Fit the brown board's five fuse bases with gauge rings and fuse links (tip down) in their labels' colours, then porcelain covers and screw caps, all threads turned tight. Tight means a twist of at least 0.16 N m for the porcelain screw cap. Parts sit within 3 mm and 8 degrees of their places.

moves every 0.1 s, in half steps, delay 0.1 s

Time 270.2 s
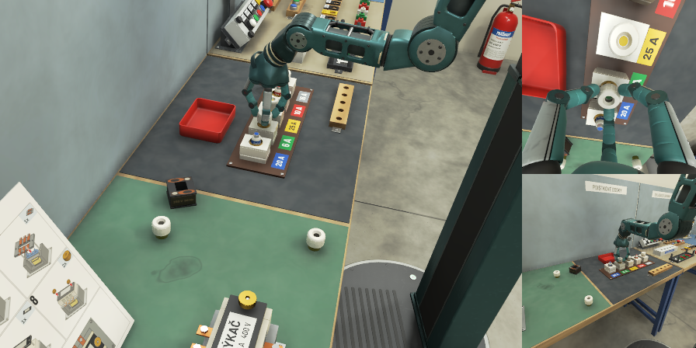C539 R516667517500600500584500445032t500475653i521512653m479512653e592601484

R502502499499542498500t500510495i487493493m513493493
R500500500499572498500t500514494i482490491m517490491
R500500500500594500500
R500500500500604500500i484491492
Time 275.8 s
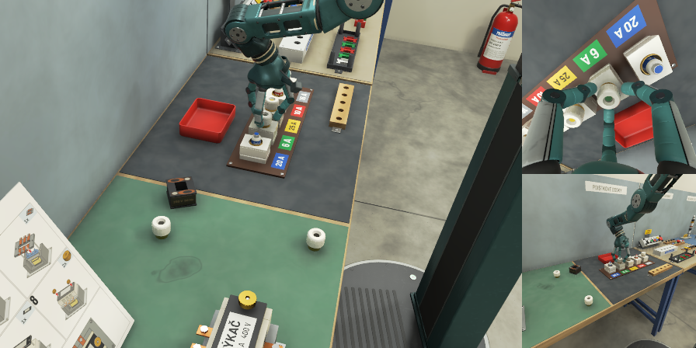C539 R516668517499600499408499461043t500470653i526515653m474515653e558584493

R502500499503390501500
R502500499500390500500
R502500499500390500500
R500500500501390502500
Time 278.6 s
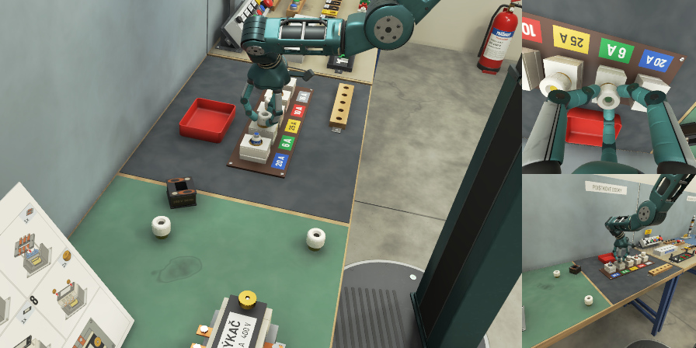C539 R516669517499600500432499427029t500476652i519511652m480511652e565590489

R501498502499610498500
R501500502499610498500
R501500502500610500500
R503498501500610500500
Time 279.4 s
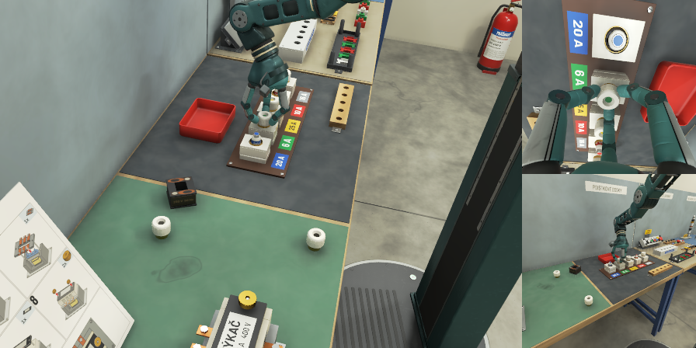C539 R516669517500600500434500575029t500476652i519511652m480511652e556579504

R502500499500608500500
R502500499500594500500
R502500499499578503500
R502500499499568503500
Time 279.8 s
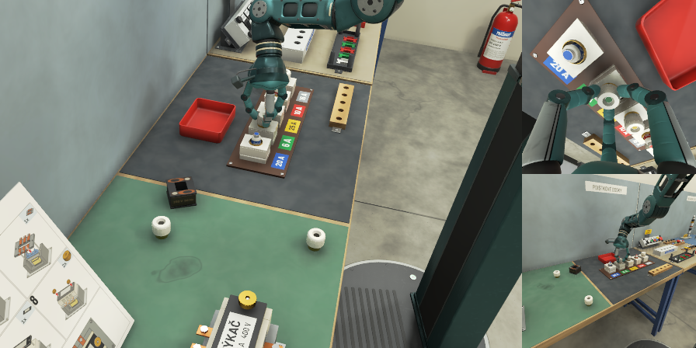C539 R516669517500600499499501600029t500477652i519511652m480511652e568588503

R502498499501566502500t500513494m515490492
R502498499501566502500m515490492
R501498497501564502500m515490492
R501498497501550502500m515490492
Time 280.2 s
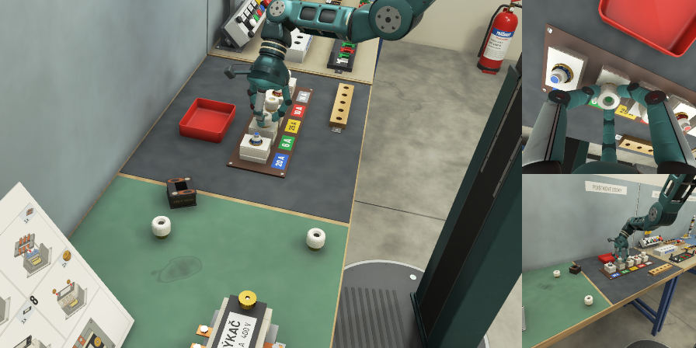C539 R516669517500600499546501589029t500477652i519511652m480511652e578594498

R501498497501534502500m515490492
R501498497501526502500i485490492m515490492
R501498497503524501500i485490492m515490492
R502500499500500500500t500512495i484490492m515490492
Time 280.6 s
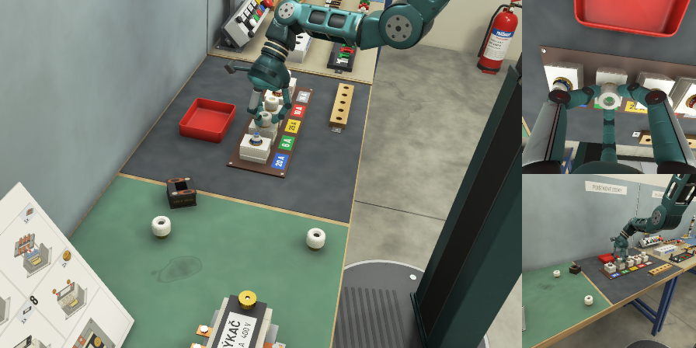C539 R516669517500600499563501577029t500477652i520512652m480511652e581596496

R502500499i484490492m515490492
Ri484490492m515490492
Ri484490492m515490492
hold
hold
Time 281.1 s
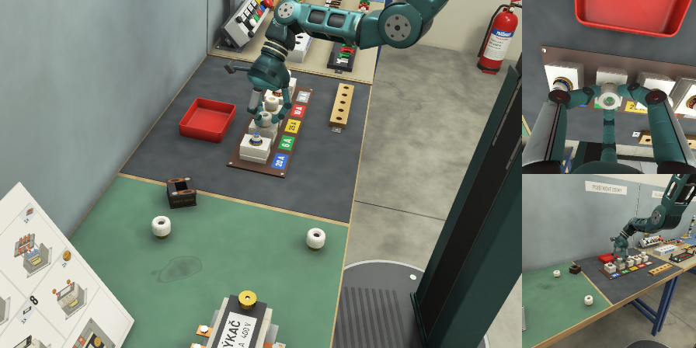C539 R516669517500600498560501580029t500477652i520512652m480511652e580595497

R502500499503518501500
R502500499502544499500
R502500499500558500500
R500500500501558502500
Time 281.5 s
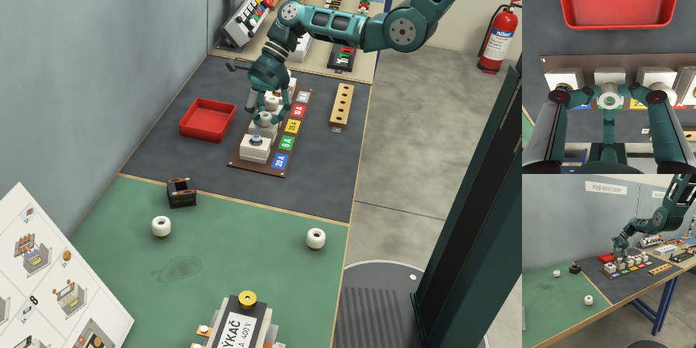C539 R516669517500600498578501562029t500477652i521512652m481511652e584597494

R500500500501540502500
R500500500500518500500
Ri483489491m514491492
hold
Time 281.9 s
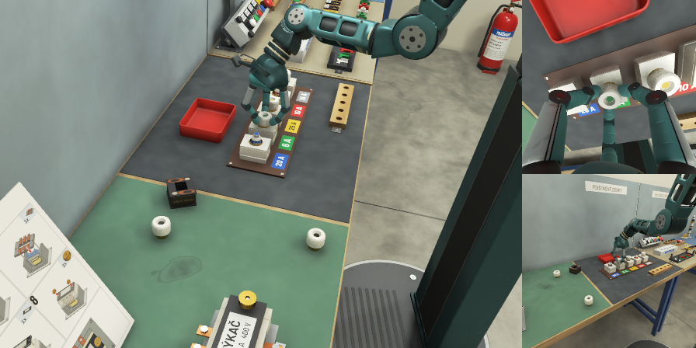C539 R516669517500600498588501548029t500477652i521512652m481511652e587598492

Rt500511495i484490492m514492493
Rt500505498i492495497m507496497
Rt500499500i500500501m500500501
Ri501501500m499500500
Rt500499500i501501500m499501500
R500500500t500498500i502501499m498501499
Rt500497500i503501500m497502500
Rt500493500i506503499m494504500
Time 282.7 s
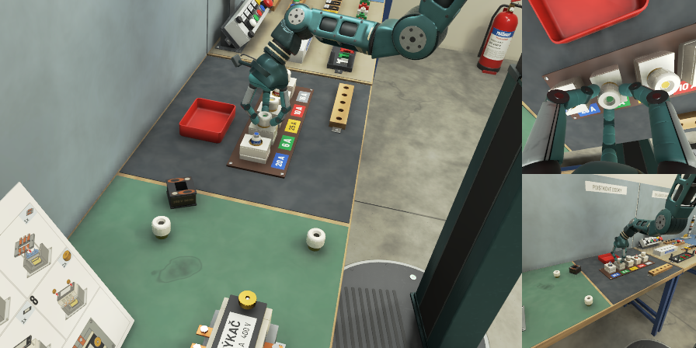C539 R516669517500600498588501547034t500475652i523513653m479512652e587598492

Ri505503500
hold
Rm498501500
R500500500502484499500
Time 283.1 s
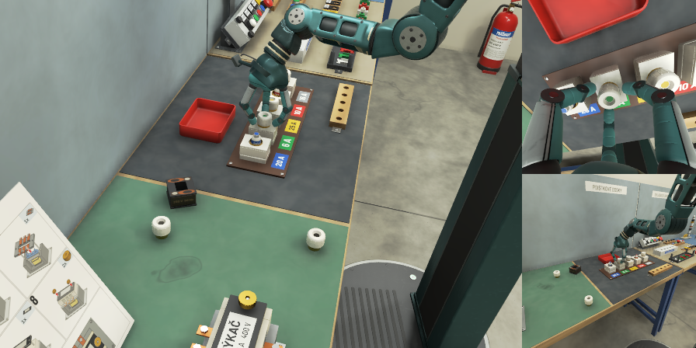C539 R516669517500600498588501547047t500468652i528516652m473515652e587599492

R500500500502458499500
R498500501500430500500
R500500500499408498500
R500500500499398498500m499500500
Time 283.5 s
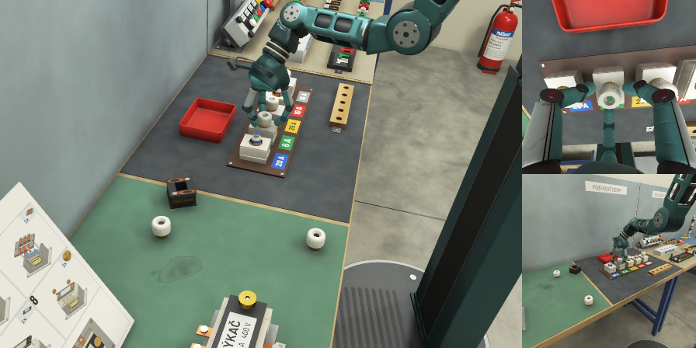C539 R516669517500600499564500577047t500468652i528516653m473516652e579595497

R498500501499394498500
R497498499499392498500
R499498498499392498500
R499500498499394498500
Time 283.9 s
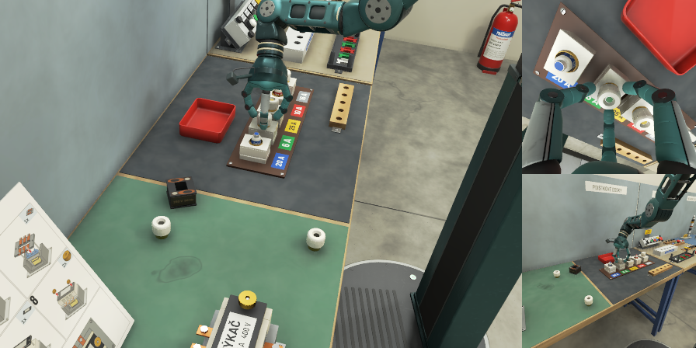C539 R516669517502600500489500599048t500468652i528516653m472516652e564585504

R499500498499394498500
R499498498499394498500
R501498497500394500500
R502498499500394500500
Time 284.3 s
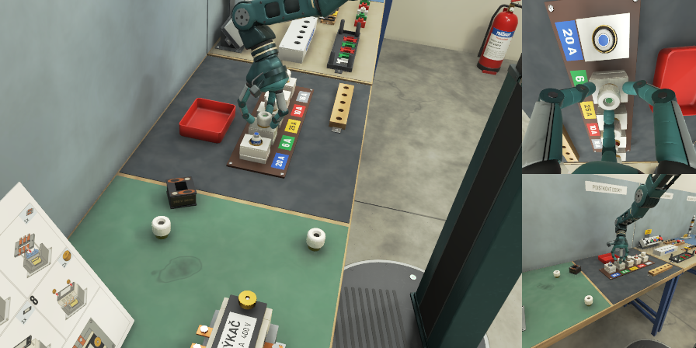C539 R516669517502600501420501561048t500468652i528516653m472516652e549573504

R503500498501396497500
R503500498501396497500
R502498499502394499500
R502492499502394499500
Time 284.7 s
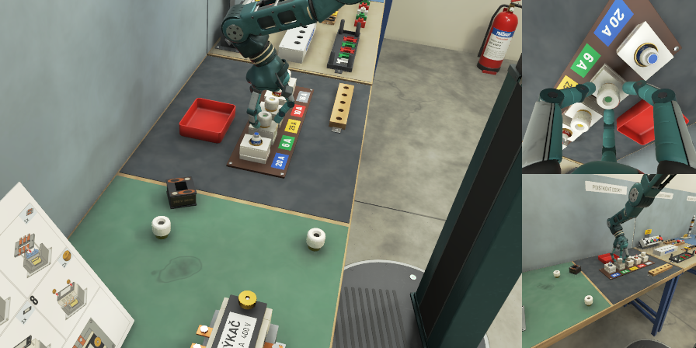C539 R516669517501600502401501485048t500468652i528516653m472516652e555581494

R502484499502394499500
R503476498500402500500
R504468495499416498500
R508468473502436499500
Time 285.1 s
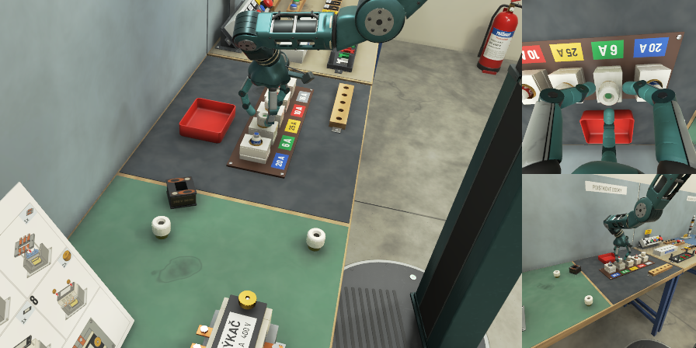C539 R516665516500600502439501421048t500468652i528516653m472516652e570593487

R515476437502458499500
R523486409500472500500
R528494396499476498500
R529500390499474498500
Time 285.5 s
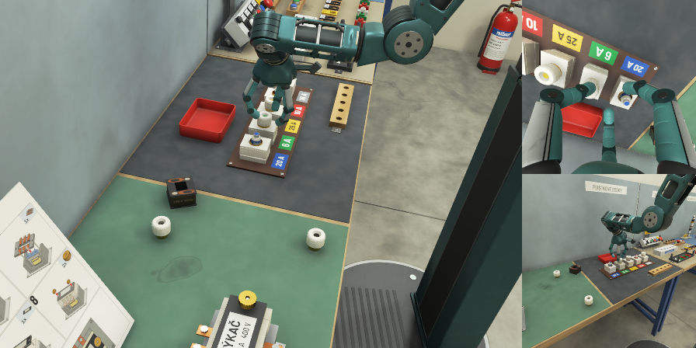C539 R520660502499600503466503406048t500468652i528516653m472516652e581598479

R527502391497474499500
R527504394497474499500
R530506395497476499500
R528506393497476499500
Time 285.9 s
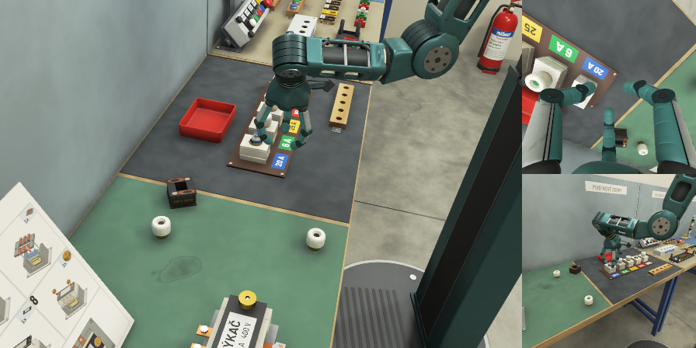C539 R526660478499600503485503401048t500468652i528516653m472516652e589600473

R527506391499474498500
R528508393499474498500
R528510393496474498500
R525510395496476498500
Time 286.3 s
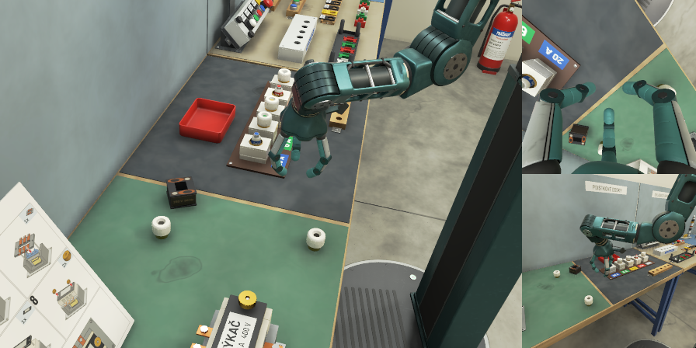C539 R533662454500600503505503400048t500468652i528516653m472516652e591600467

R525512395497476499500
R525516405497478499500
R520520423497482499500
R513520448499486498500
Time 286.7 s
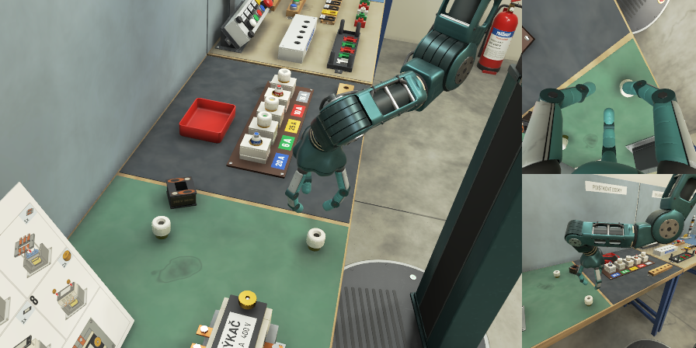C539 R539665433500600501522502403048t500468652i528516653m472516652e590598459

R507520475
R503516493
R500508500
hold
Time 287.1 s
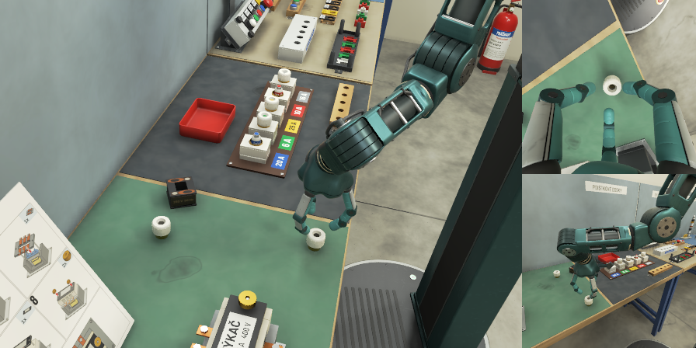C539 R540669428500600501527501404048t500468652i528516653m472516652e589597457

hold
hold
hold
hold
hold
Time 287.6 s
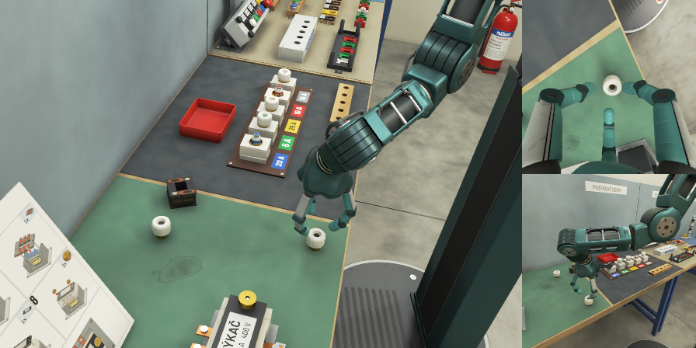C539 R540669428500600501526501404048t500468652i528516653m472516652e589597457

R505504497498498501500
R508512494
R507524495497498499500
R503532498
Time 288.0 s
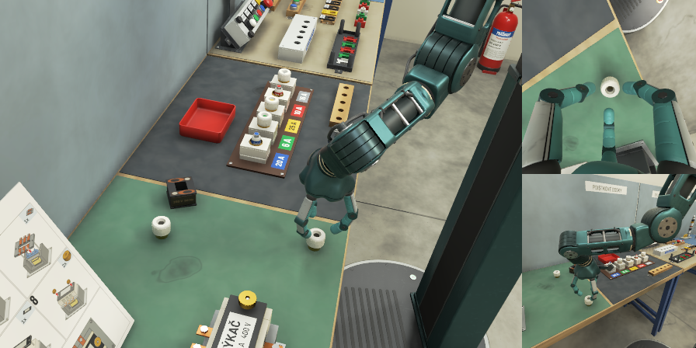C539 R541672427500600500528500404048t500468652i528516653m472516652e589597457

R500532500500500500500
R500526500
R500516500
R500508500
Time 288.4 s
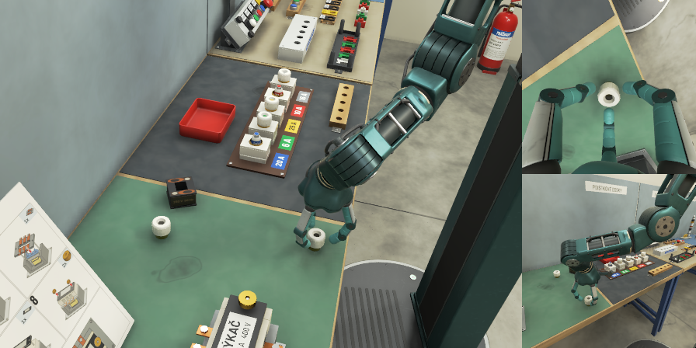C539 R541678427500600500528500404048t500468652i528516653m472516652e588597456

R500504500
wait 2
Rt500502500i497499500m502499500
Rt500508500i493496500m507496500
Rt500511500i490494500m510494500
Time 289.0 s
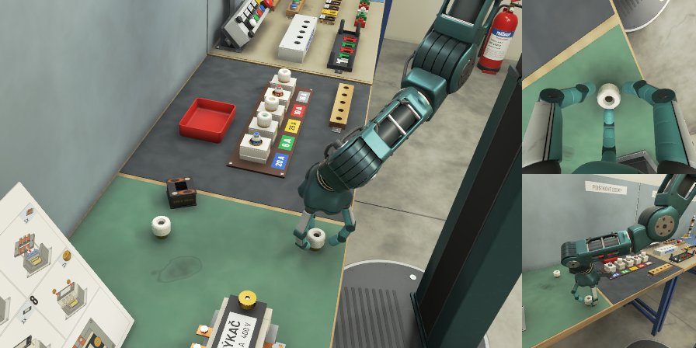C539 R541678427500600500528500404046t500469652i527516653m473516652e588597455

Rt500501500i498499499m502499500
Rt500505498i493496497m507496497
Rt500508497i489494495m510494495
R498498501t500511496i486492494m513492494
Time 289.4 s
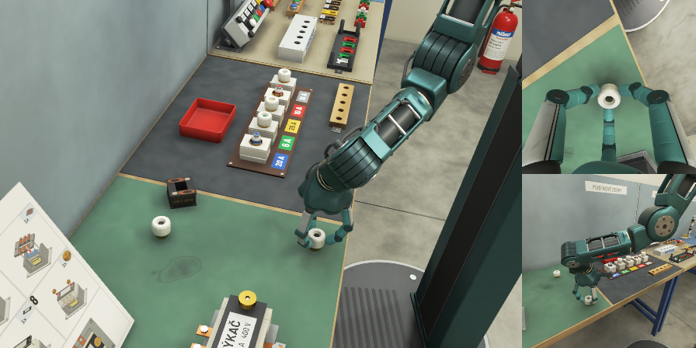C539 R541678427500600500528500404032t500476652i521512651m479512651e588597455

R496486505500498500500
R493472515500494500500
R483464543500484500500
R471460571500472500500
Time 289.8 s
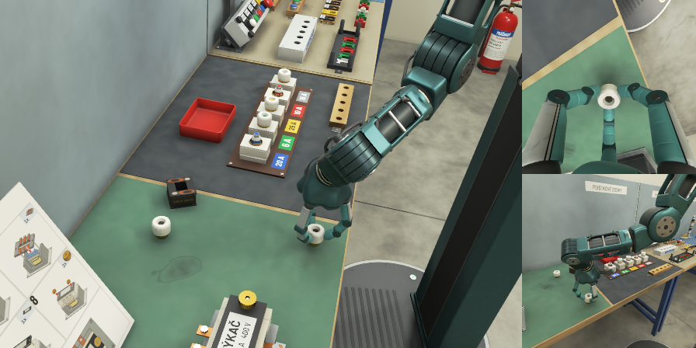C539 R540674429500600500531500405029t500477652i520511651m480512651e590598460

R464462588500466500500
R461466595500464500500
R459468599501462502500
R458470597501462502500
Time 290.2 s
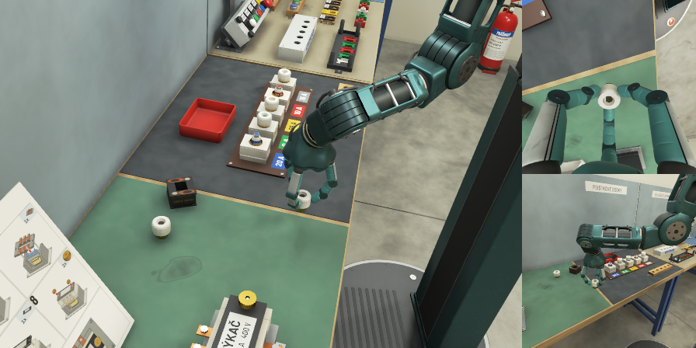C539 R532666449501600499554499416029t500477652i520511651m480512651e597601471

R459472596501462502500
R459474596501462502500
R459476596503462501500
R458476597503462501500
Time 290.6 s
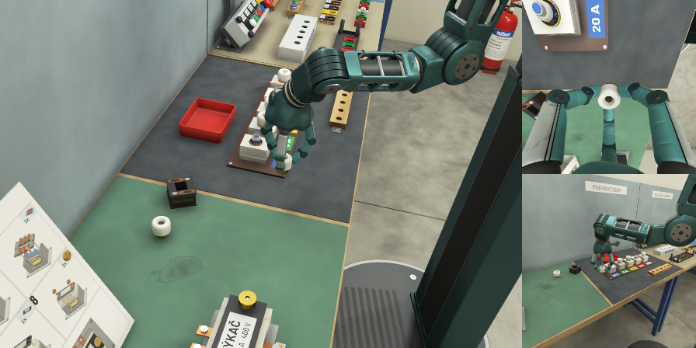C539 R523660470500600499576499435029t500477652i520511651m480512651e599602476

R456478595501462502500
R460482590501464502500
R468492580503468501500
R474500564502476499500
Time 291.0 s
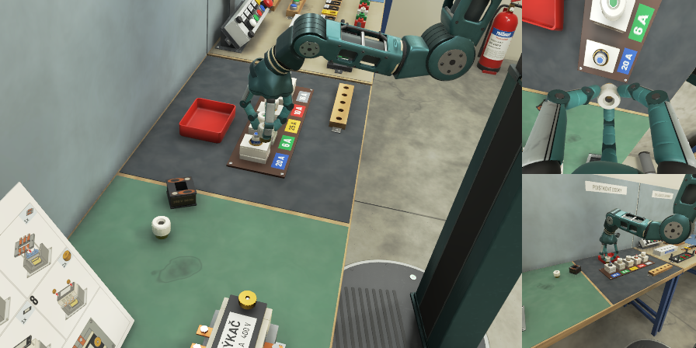C539 R514656490500600500591500458029t500477652i520511651m480512651e595601480

R484510537500486500500
R495516513501494502500
R501512502
hold
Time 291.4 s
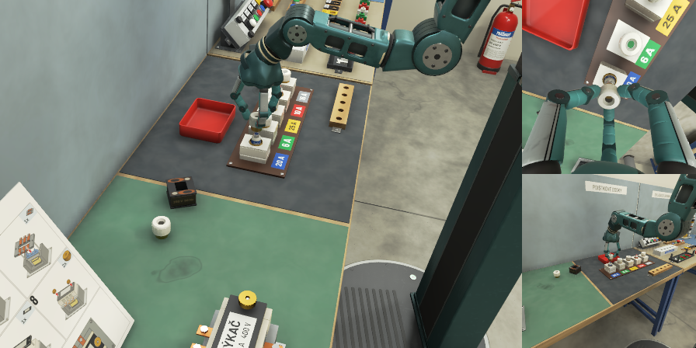C539 R511658497500600500594500467029t500477652i520511651m480512651e592601481

hold
hold
R501514502
R501528502
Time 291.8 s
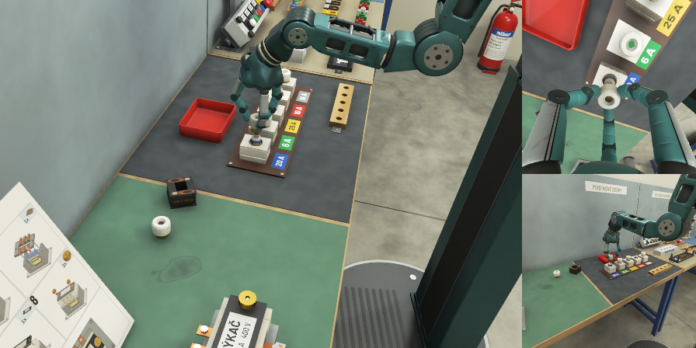C539 R511658497500600500594500467029t500477652i520511651m480512651e593601481

R501532502
R500530500
R502524499
R502516499
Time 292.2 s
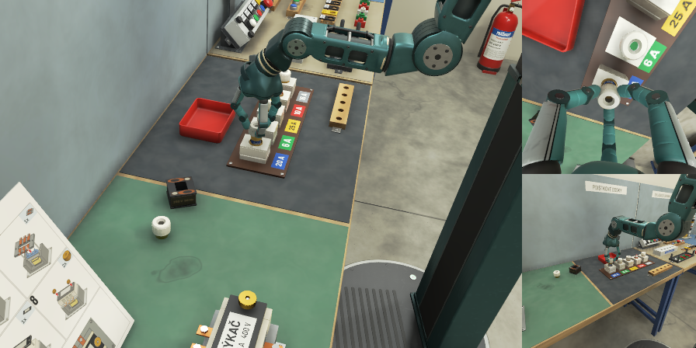C539 R511665498500600500594500466029t500477652i520511651m480512651e592601481

hold
hold
R498502501500518500500
R500502500499540498500
